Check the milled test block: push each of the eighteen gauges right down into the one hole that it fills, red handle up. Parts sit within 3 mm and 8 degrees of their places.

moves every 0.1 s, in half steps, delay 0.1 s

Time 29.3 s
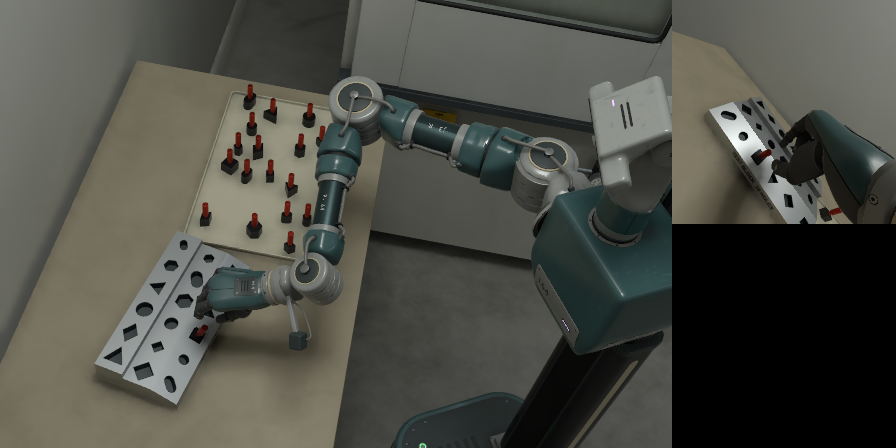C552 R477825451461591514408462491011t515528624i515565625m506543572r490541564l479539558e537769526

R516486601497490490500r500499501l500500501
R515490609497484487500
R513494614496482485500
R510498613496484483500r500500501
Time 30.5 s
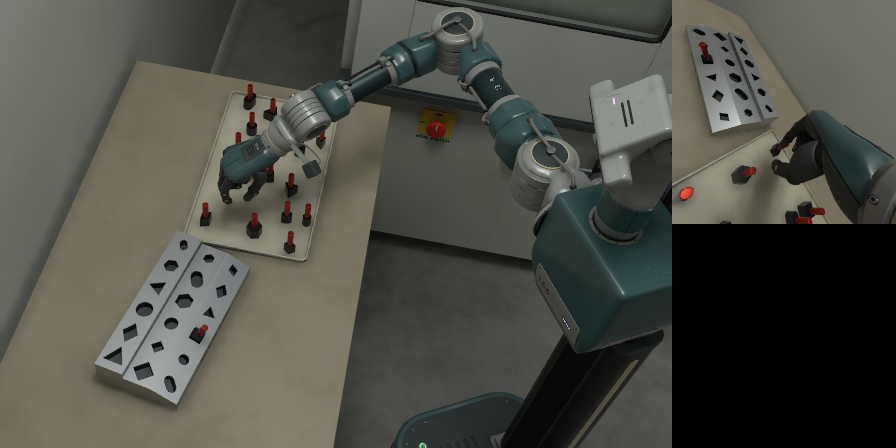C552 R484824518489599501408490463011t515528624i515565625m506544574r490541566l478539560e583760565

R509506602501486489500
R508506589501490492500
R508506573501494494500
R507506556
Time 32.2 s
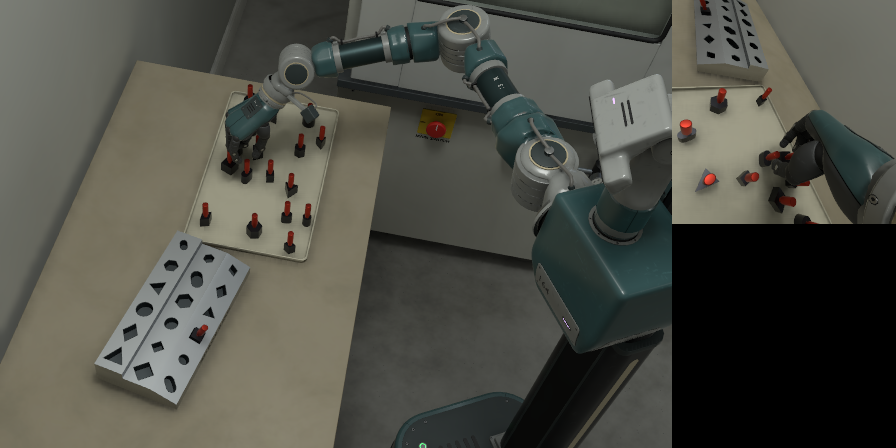C552 R486832549499600500411499454011t515528624i515565625m506544574r490541566l478539560e585760566

R503528497
R503518497
R504508499
hold
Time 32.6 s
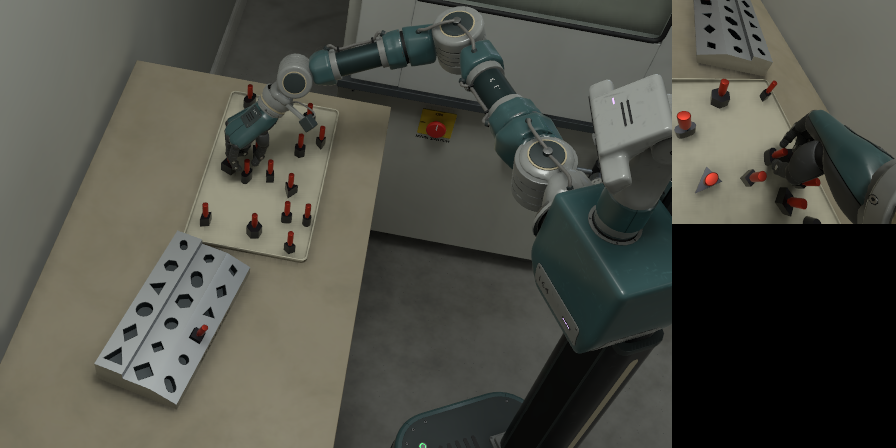C552 R486837549499600500411499454011t515528624i515565625m506544574r490541566l478539560e583761565

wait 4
R502496496
hold
hold
hold
Rt500505500i500495500
hold
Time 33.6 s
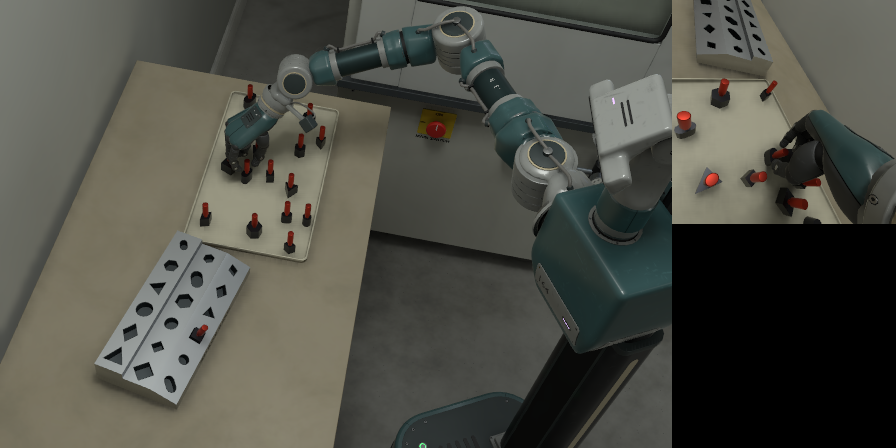C552 R486837549499600500411499454011t515528624i515565625m506544574r490541566l478539560e583761565

Rt500505500i501495500
Rt500505500i501494500
Rt500505500i501495500
Rt500505500i500495500
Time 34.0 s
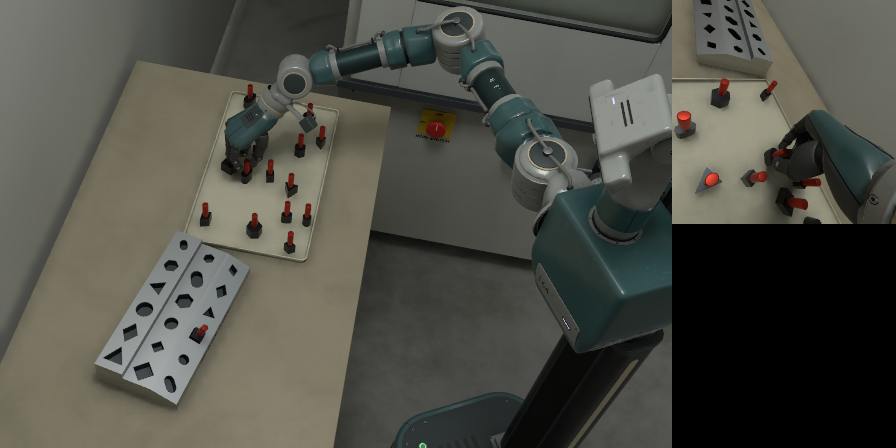C552 R486837549499600500411499454003t515533625i516560626m506544574r490541566l478539560e583761565

Rt500503499i500497499
Rt501506497i501494497m500500498r500500497l501501498
R502496499m500500497l501500497
R503490497t500509498i501492498
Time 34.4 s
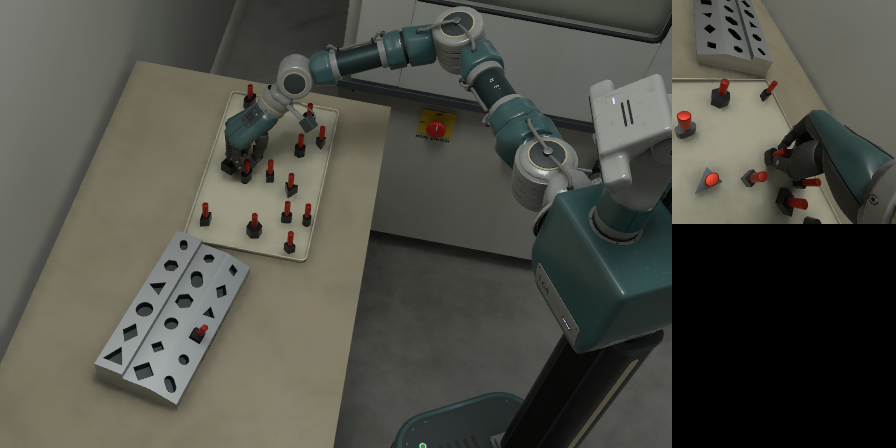C552 R486837549499600500411499454001t515535624i516558625m506544573r490541565l479539559e583761565

R502482496m500500497r500500497l500500498
R503476495m500500497l500500498
R503474482
R499476462500498500500t501508498m500500497r500501498l500501498
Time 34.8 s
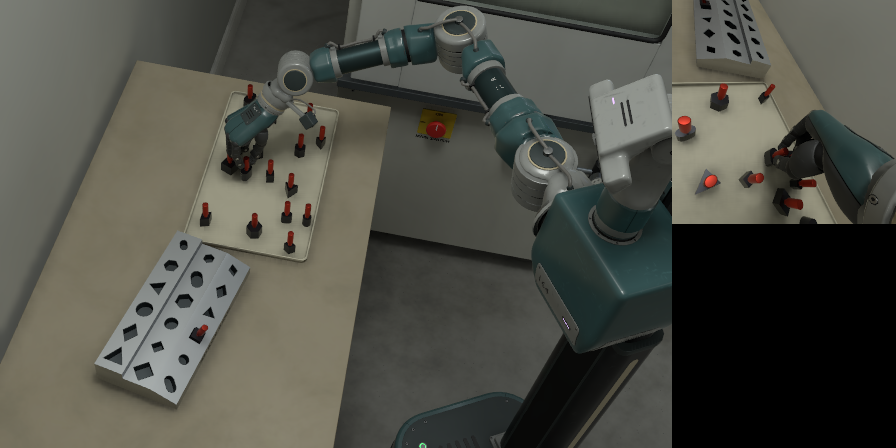C552 R486834548499600500411499454000t515535625i516558626m506544569r490540561l479539556e584760565

R496480439501496502500
R494480420503490500500
R495478406506484501500
R493478394507478502500
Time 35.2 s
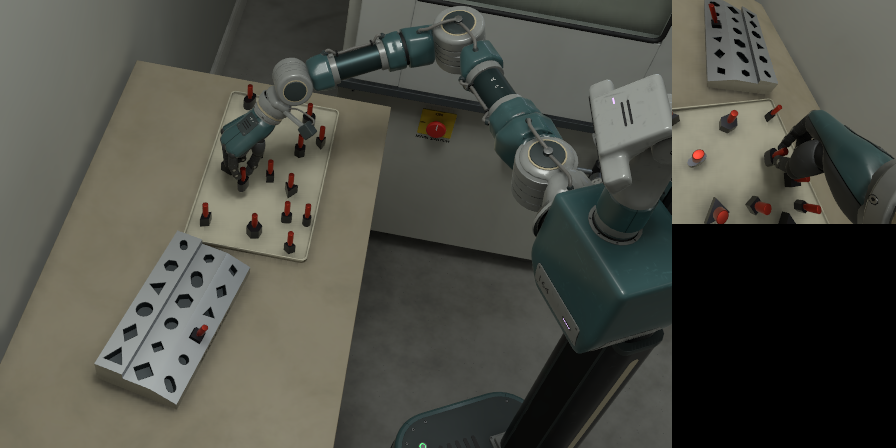C552 R484830535499600502414500450001t515535625i516558626m507544567r490541560l478540554e583760565

R494478386509474505500
R493478384511474504500
R493478384511474504500
R491478385509472505500
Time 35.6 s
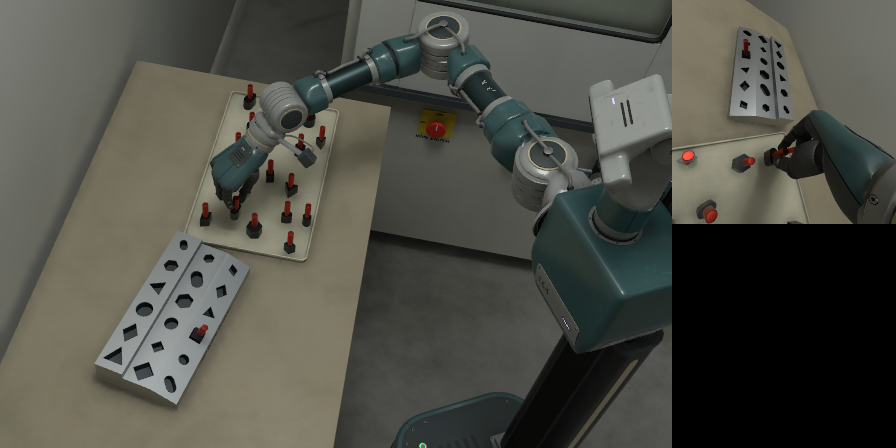C552 R482826513495600508424502435000t515535625i516558626m507544567r490541560l478540554e575761562

R493478384508472506500e441502469
R493478384508472506500
R494478386508472506500
R494480386508472506500
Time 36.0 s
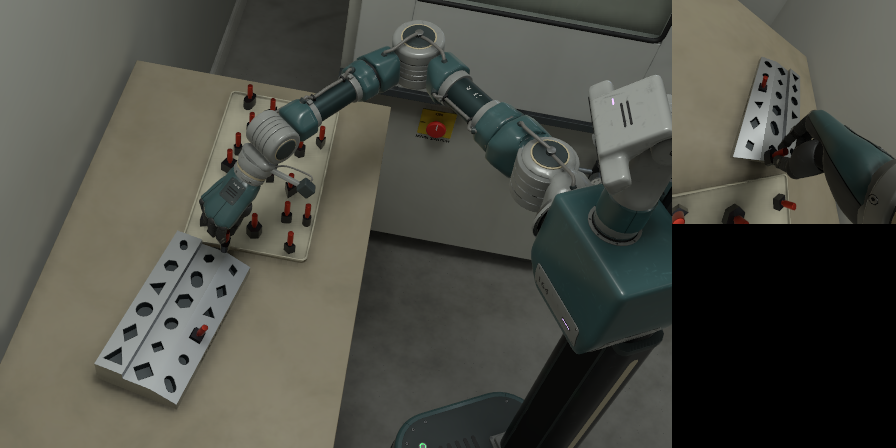C552 R480822489489599513438504421000t515535625i516558626m507544567r490541560l478540554e563762555

R494478386509472508500
R493478387508472509500e437494443
R495480387506472508500
R493480387505472509500
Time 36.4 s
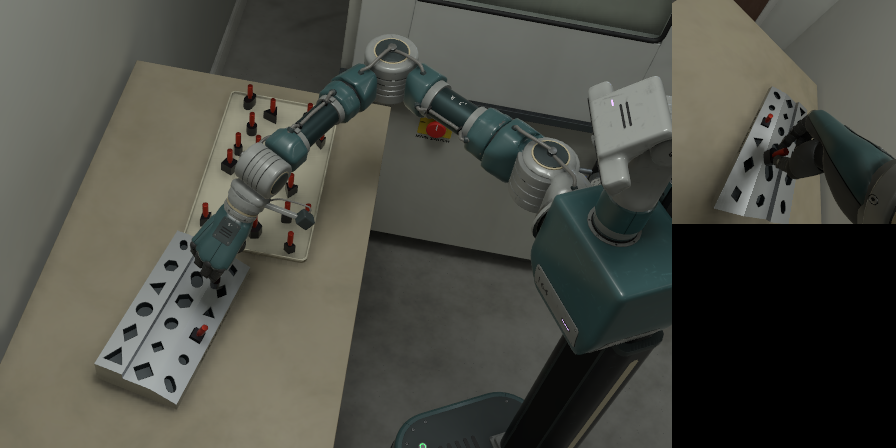C552 R477818466481597516455506411000t515535625i516558626m507544567r490541560l478540554e550762544

R493484387506472511500
R490488387506472511500
R487496389505474509500
R485504393505474509500
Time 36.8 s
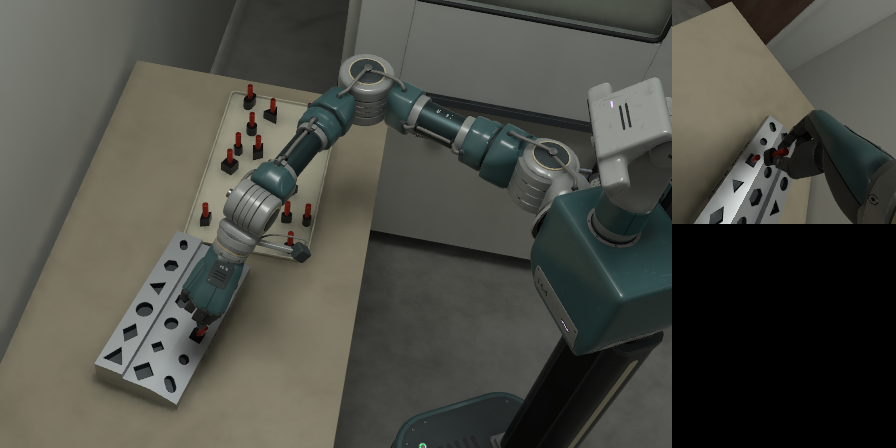C552 R474815443472595515473508404000t515535625i516558626m507544567r490541560l478540554e538762529

R482516406504478507500e464510418
R481528423501484507500e472514428
R479538450499492506500e481520446
R481546474500496503500e490522466
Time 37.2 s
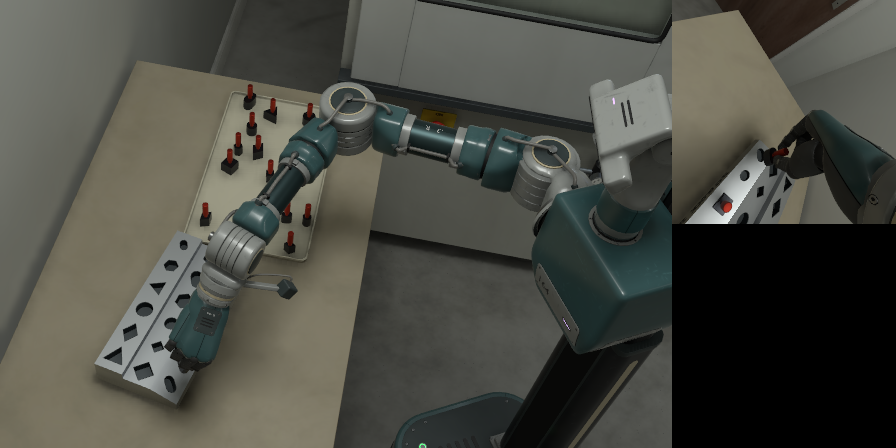C552 R469820424466593513487509401000t515535625i516558626m507544567r490541560l478540554e530763513

R485538491500498503500e494522477
R492528499e497520487
R497516500e498514491
R498508501e498508494
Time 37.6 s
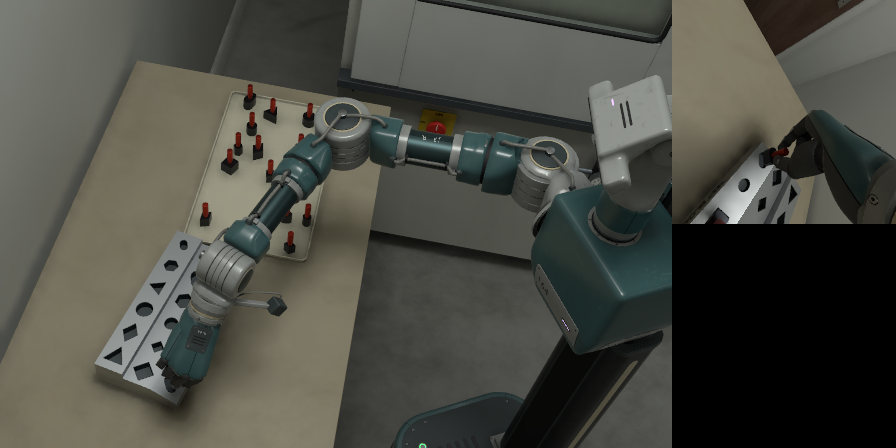C552 R466827423465593513488509401000t515535625i516558626m507544567r490541560l478540554e529768508

R500504500e498504494
hold
hold
hold
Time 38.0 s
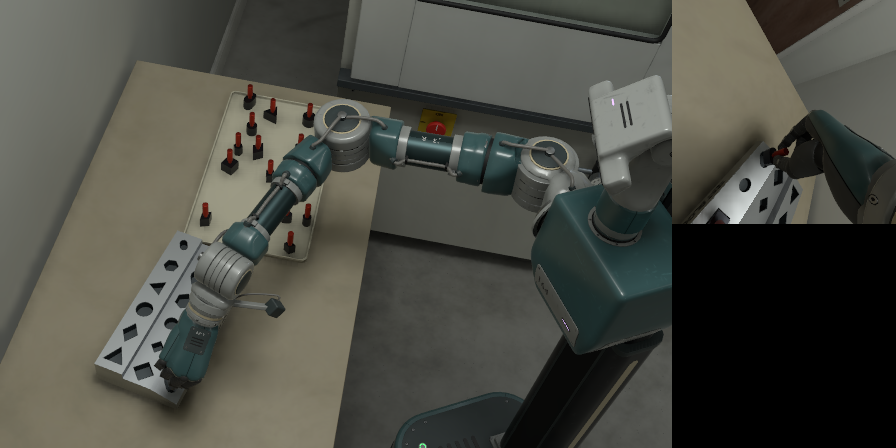C552 R466828423464593513487509401000t515535625i516558626m507544567r490541560l478540554e529768507

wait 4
R504498502
hold
hold
hold
R503504500499498506500
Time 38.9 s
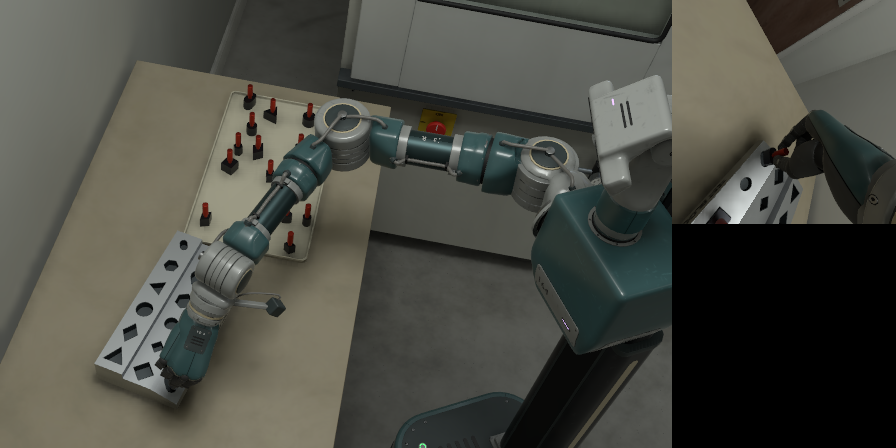C552 R466828423464593513487509401000t515535625i516558626m507544567r490541560l478540554e529768508

R503510503498496510500
R503512503
R500510500
R499510498
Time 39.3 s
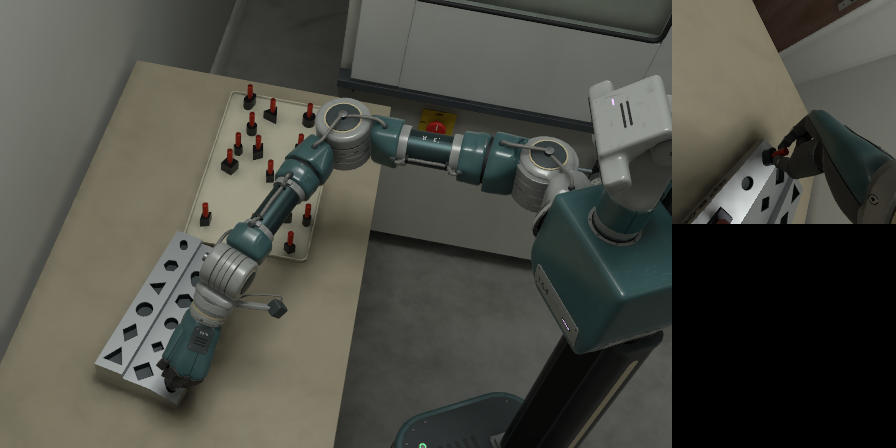C552 R465830424460591511489507401000t515535625i516558626m507544567r490541560l478540554e530769510

R498510501
R498510501
R498510501
hold
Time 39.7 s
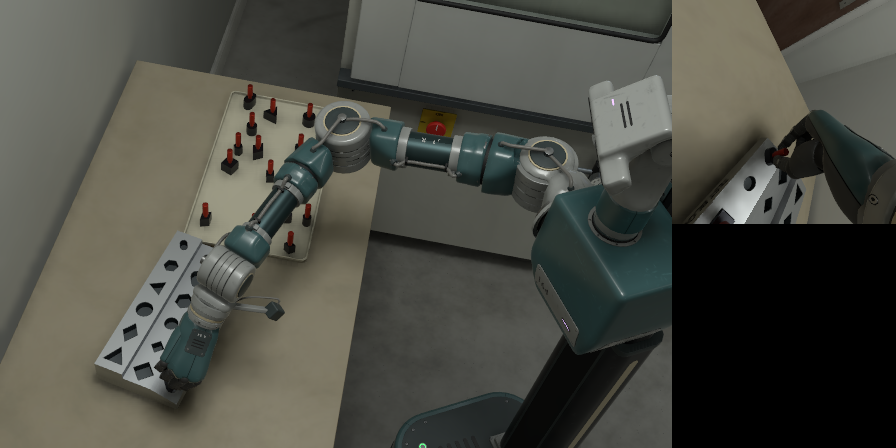C552 R464833424460591511489507401001t515535625i516558626m507544567r490541560l478540554e530771509

hold
hold
R500504500
R498508501
